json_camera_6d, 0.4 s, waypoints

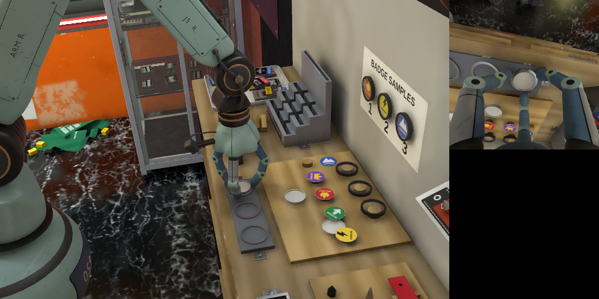R 31 69 1005, 9 84 54, 19 -54 82, 48, tips 0 -32 147, 27 16 147, -27 16 146. Base. Camera 629, -9 -84 -54
{"arm": {"position": [0.031, 0.069, 1.005], "rotation": [-0.978, -0.033, 0.207, 0.192, -0.543, 0.817], "gripper": 0.048, "thumb": [0.000, -0.032, 0.147], "index": [0.027, 0.016, 0.147], "middle": [-0.027, 0.016, 0.146]}, "base": [0.000, 0.000, 0.000]}

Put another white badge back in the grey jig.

{"arm": {"position": [0.046, 0.047, 0.983], "rotation": [-0.978, -0.030, 0.204, 0.187, -0.544, 0.818], "gripper": 0.048, "thumb": [0.000, -0.032, 0.147], "index": [0.028, 0.016, 0.147], "middle": [-0.028, 0.016, 0.146]}, "base": [0.000, 0.000, 0.000]}
